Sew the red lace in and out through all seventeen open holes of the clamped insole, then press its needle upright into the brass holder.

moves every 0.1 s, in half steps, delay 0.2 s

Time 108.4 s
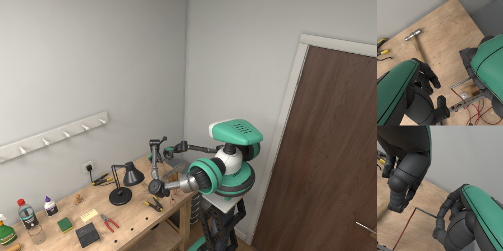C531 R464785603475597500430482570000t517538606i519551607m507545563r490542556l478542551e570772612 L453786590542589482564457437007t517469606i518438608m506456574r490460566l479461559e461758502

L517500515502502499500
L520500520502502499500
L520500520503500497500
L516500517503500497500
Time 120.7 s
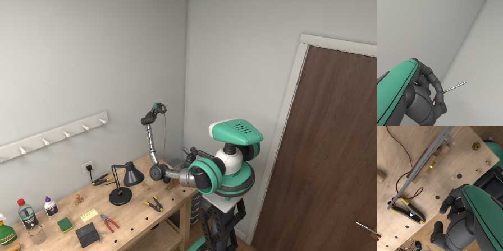C531 R486801574434537434522593531007t517531607i518562608m507544574r490541566l479540559e592790593 L464689623576531558547535419000t516461606i519449609m507455563r490457556l478458551e461744521

L488606476494524529500
L485606473496524530500
L485606473496526530500
L485606473494526529500
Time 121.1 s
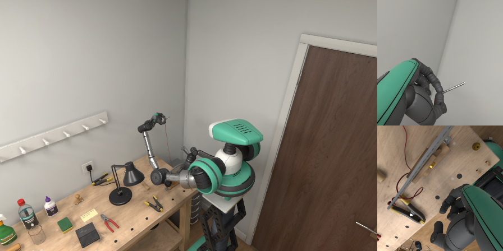C531 R486801574434537434522593531007t517531607i518562608m507544574r490541566l479540559e592790593 L462715618576551541522540411000t516461606i519449609m507455563r490457556l478458551e462751517

L485604473494528529500e497504487
L485606473494528529500e497502489
L487604472495528528500
R500500500 L488606474495528528500
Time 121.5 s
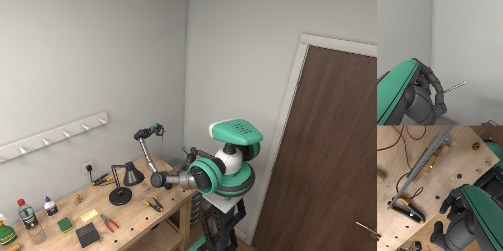C531 R486801574434537434522593531007t517531607i518562608m507544574r490541566l479540559e592790593 L459738612570567525496539408000t516461606i519449609m507455563r490457556l478458551e462753515

R498502501500502500500 L487604478497528528500
R491504504500504500500 L490604483496528530500
R481510507500506500500 L492604490496528530500
R470514511500512500500 L493604494497528528500
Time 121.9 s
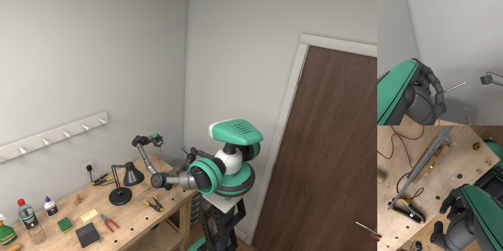C531 R486802574433537435522593530007t517531607i518562608m507544574r490541566l479540559e592790593 L456760606559580510471533410000t516461606i519449609m507455563r490457556l478458551e463754515

R461520512499516502500e482496505 L495602497497528528500
R457522515501516502500e481490516 L495602497496526530500
R459522520502516501500e478492513 L495602497498526531500
R464516519500512500500e477494502 L495600497498524529500
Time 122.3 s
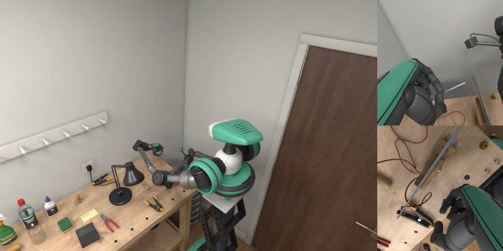C531 R479805576428537441524593528007t517531607i518562608m507544574r490541566l479540559e589790592 L454780605545589499450524416000t516461606i519449609m507455563r490457556l478458551e464754519

R469512514500510500500 L497596495498522524500
R478504513 L499580496499516520500
R487502511 L501566496500512515500
R494500507 L503546497
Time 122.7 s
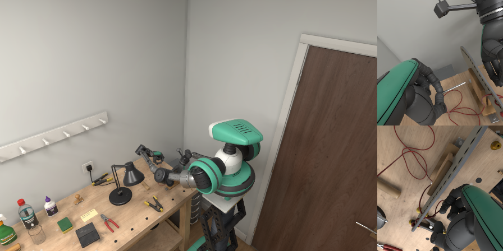C531 R471808580424537447526593526007t517531607i518562608m507544574r490541566l479540559e584788594 L453801604527596491434512426000t516461606i519449609m507455563r490457556l478458551e467754523

L503530497
L502514499
L501506498
hold
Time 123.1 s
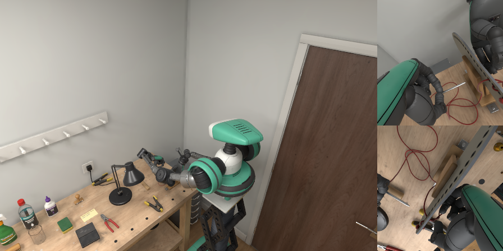C531 R470809582423537447526593527007t517531607i518562608m507544574r490541566l479540559e583788594 L453810603522597490431509429000t516461606i519449609m507455563r490457556l478458551e469755525

hold
hold
hold
hold
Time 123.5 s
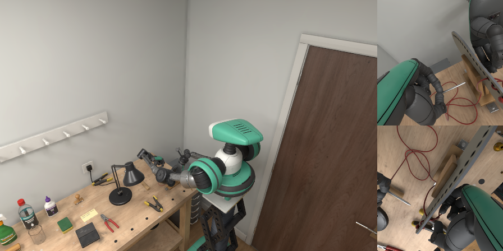C531 R470809581423537447526593527007t517531607i518562608m507544574r490541566l479540559e583788594 L453810603522597491431509428000t516461606i519449609m507455563r490457556l478458551e469756525

L503498497
L506498493501498502500
L512500487503496505500
L520500480505494505500
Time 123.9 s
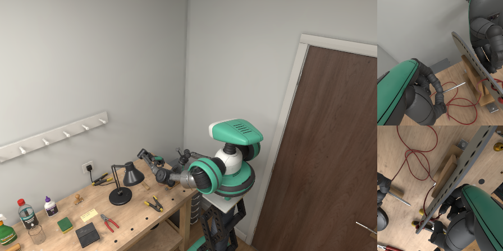C531 R470809582423537447526593527007t517531607i518562608m507544574r490541566l479540559e583788594 L453810602521597491431509428000t516461606i519449609m507455563r490457556l478458551e469757523

L523498477
L521498477503496503500e493522450
L517498482
L516500486
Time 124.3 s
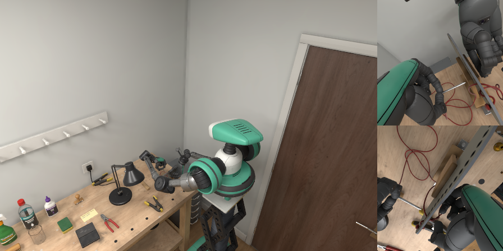C531 R470809581423537447526593527007t517531607i518562608m507544574r490541566l479540559e583788594 L457810598518598494433508426000t516461606i519449609m507455563r490457556l478458551e468764512

L516500488
L514500485
L517498482
L520500479
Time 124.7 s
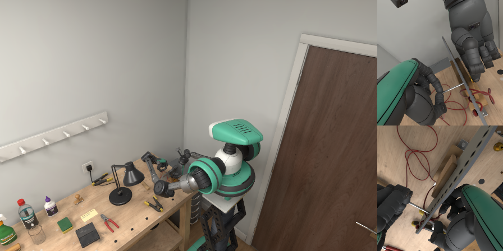C531 R470809582423537447526593527007t517531607i518562608m507544574r490541566l479540559e583788594 L460810596518598495433508426000t516461606i519449609m507455563r490457556l478458551e468765508

L520500479
L520500480
L514498487
L506500493
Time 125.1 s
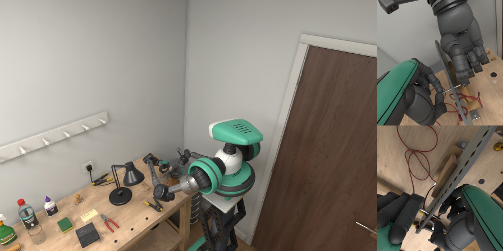C531 R470809581423537447526593527007t517531607i518562608m507544574r490541566l479540559e583788594 L465810591518598495433508426000t516461606i519449609m507455563r490457556l478458551e468768501

L502500499
hold
hold
Rt500503500i500497500
Rt500505500i500495500
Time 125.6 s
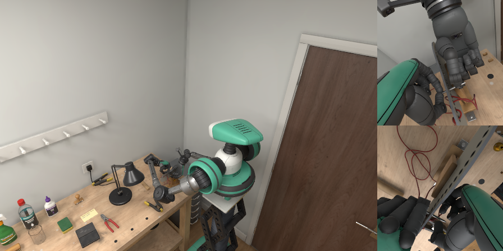C531 R470809582423537447526593527007t517531607i518562608m507544574r490541566l479540559e583788594 L466810590518598495433508426000t516461606i519449609m507455563r490457556l478458551e468769500

Ri500495500
Ri501495500
Ri501495500
Rt500501500i501495500
Rt500502500i500496500
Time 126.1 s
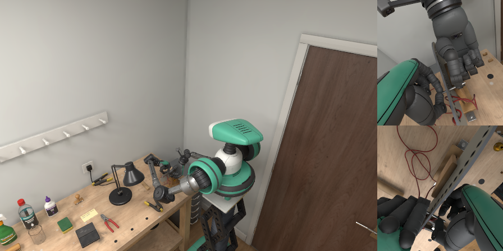C531 R470809581423537447526593527000t517536607i519556608m507544574r490541566l479540559e583788594 L466810590518598495433508426000t516461606i519449609m507455563r490457556l478458551e468769500

Rt500503500
Rt501504497i501495497m500500499r500500499l500500499
Rt501510493i502489492m500500497r500500497l500500497
Rt502515489i503485488
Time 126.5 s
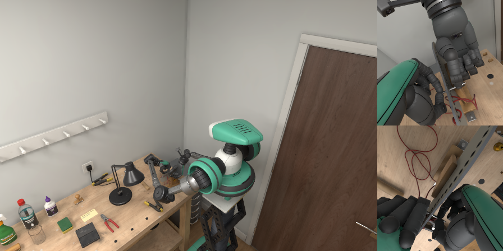C531 R470809581423537447526593527000t517537607i519553609m507544574r490541566l479540559e583788594 L466810590518598495433508426000t516461606i519449609m507455563r490457556l478458551e468769500

Rt501513492i502488491m500500497r500500497l501500497
Rt502515491i503485490m500500497r500500497
Rm500500497l501501498
Rm500500497r500500497l500500498
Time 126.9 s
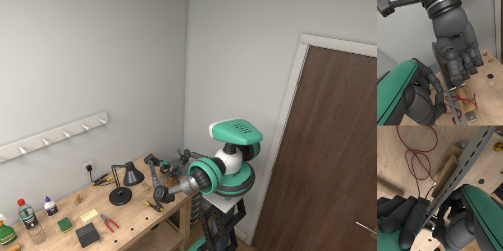C531 R470809581423537447526593527000t518539605i520551607m507544571r490541562l479540556e583788594 L466810590518598495433508426000t516461606i519449609m507455563r490457556l478458551e468769500

Lt503487493i503513491
Rt502516490i503485489m500500497r500501497l500500498 Lt501495498i501505497
Lt500501500i500499500
Rm500500497l500501498 Lt500502500
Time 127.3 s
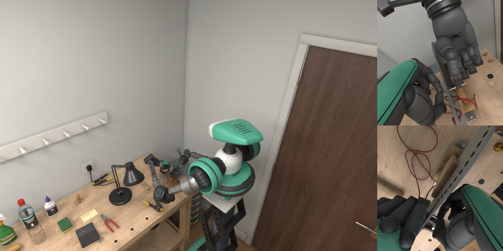C531 R470809582423537447526593527000t518539606i519551608m507544567r490540559l479540554e583788594 L466810590518598495433508426000t516461606i519449609m507455563r490457556l478458551e468769500

Rm500501498r499501499 Lt500502500i500498500
Lt500503500i499497500
Lt500506500i499493500m500500502r500501501l500501501
Rm500501499r500501499l500501499 Lt501507501i499491499m500501505r500503503l501502504
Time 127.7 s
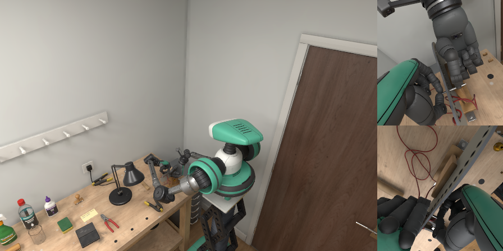C531 R470809581423537447526593527000t518539606i520551608m507544564r490542557l478541552e583788594 L466810590518598495433508426000t516463606i519448609m507455563r490457556l478458551e468769500

Lt501503500m500500506r500502506l501501503
Lt502500500m499500506l501501505
Lm499500506r500500503l501501504
Lm500501504r500500502l501501504
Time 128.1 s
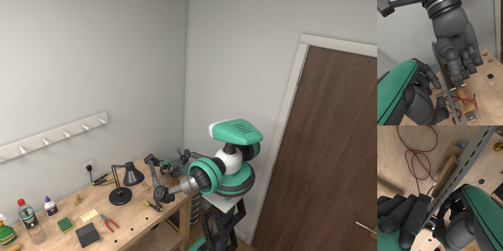C531 R470809581423537447526593527000t518539606i520551608m507545563r490543556l478542551e583788594 L466810590518598495433508426007t516469607i518439608m507456568r490460559l478460554e468769500

L500498500m500500502r500500502
L498492501m500500501r500500502
R502498499 L495486503500498500500m500500501r500500502l500500501
R506498493 L491476504498494499500r500500502
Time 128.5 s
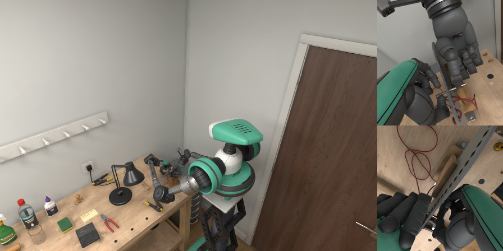C531 R470809581423537447526593527000t518539606i520551608m507546563r490543556l478542551e583788594 L466809590518598495433508426007t518468606i518437608m506456573r490460564l479461559e468769500

R511500489 L487466503496490499500
R519498484502498501500 L483460502494484500500
R525496484504496501500 L479458501492476500500
R528494489510490501500 L477456500489470501500
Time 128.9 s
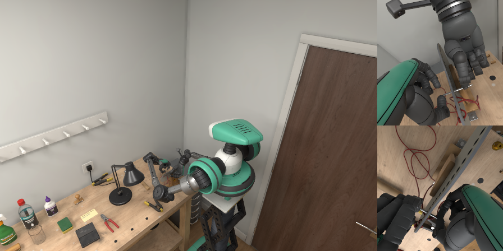C531 R471809580423537447526593527000t518539606i520551608m507546563r490543556l478542551e584788593 L464805591519598494436508423006t518468606i518437608m506457574r490460566l479461559e467767501

R528490497515486500500 L478456498489468501500
R527486507520480501500 L481458495489466501500
R527484514522478502500 L484460490487466503500
R528482518524474504500 L489466480487466503500
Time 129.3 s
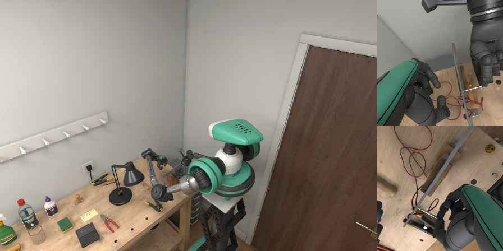C531 R477807578428541445524590536000t518539606i519551608m507546563r490543556l478542551e588788596 L459795591520598491455501411006t518468606i518437608m506457574r490460566l479461560e464764498

R526482519524472504500 L491470473489464503500
R525482521521472506500 L495476465489464501500
R524484519521472508500 L498478460489464501500
R524484519523470508500 L499480456489466501500
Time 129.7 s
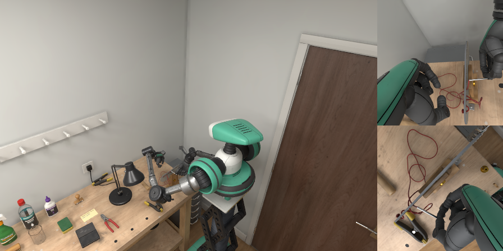C531 R483805581436548440514584552000t518539606i520551608m507546563r490543556l478542551e591786601 L457789587521597488476493403006t518468606i518437608m506457574r490460566l479461560e462763493

R524484519523470508500 L501480457487466501500
R525482521522472510500e527480536 L504482462487466501500
R526484519522472510500e530478535 L509486467488466499500
R526484519523474508500 L515492477486466496500
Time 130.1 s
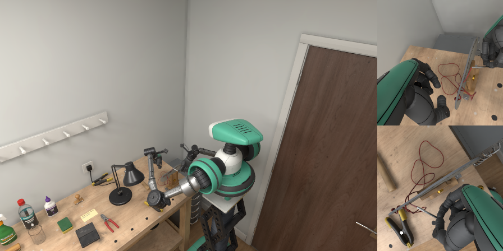C531 R488802585446555436497575566000t518539606i520551608m507546563r490543556l478542551e596783607 L456785578523596486501485401006t518468606i518437608m506457574r490460566l479461560e461762484

R524480519525474509500 L520494489486464496500
R524482519527476509500 L529500502486466496500
R524482519527478507500 L537504510486466496500
R520482518528480505500 L541508517486466496500
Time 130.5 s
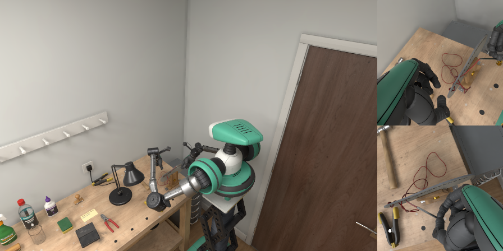C531 R494798590455564437477560577000t518539606i520551608m507546563r490543556l478542551e603777615 L460783573529594484529475407006t518468606i518437608m506457574r490460566l479461560e461761480

R514480518530480504500 L542510522486466496500
R505476518532480503500 L542510522485468496500
R500474516533482501500 L540508519486470496500
R491472516535482501500t502515490i503485487 L535508516488472497500e504504532
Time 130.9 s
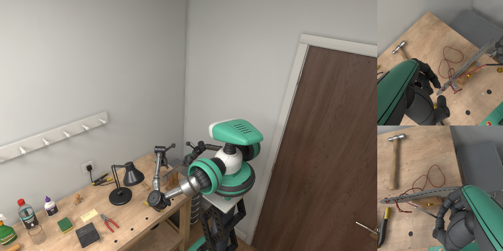C531 R498794594462574445463542583000t518539606i520551608m507546563r490543556l478542551e606773619 L469784577536592483549466420006t518468606i518437608m506457574r490460566l479461560e462763487

R488472515535484499500 L529506514490476497500
R486472515535484499500 L520504510492482498500
R485474510536484497500 L513504506496490499500
R482478504534484497500 L505502503
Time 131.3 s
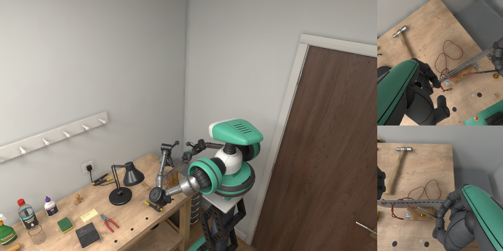C531 R497789598467586461452520586000t518539606i520551608m507546563r490543556l478542551e601770622 L476786580541590483562459434006t518468606i518437608m506457574r490460566l479461560e463764493

R481484495534482497500 L504500501500498500500
R479490486534482497500
R477494477532482496500
R476498475530482498500
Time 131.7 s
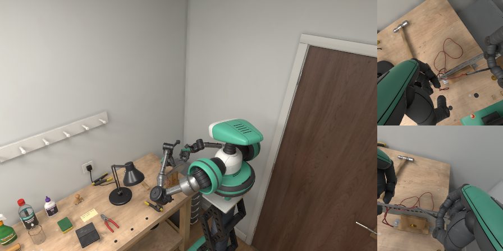C531 R494786599472594478444503582000t518539606i520551608m507546563r490543556l478542551e595768624 L477786581542589483564458436006t518468606i518437608m506457574r490460566l479461560e464765494

R480498476525482499500
R484498481518486501500
R491500487512490501500
R496500493
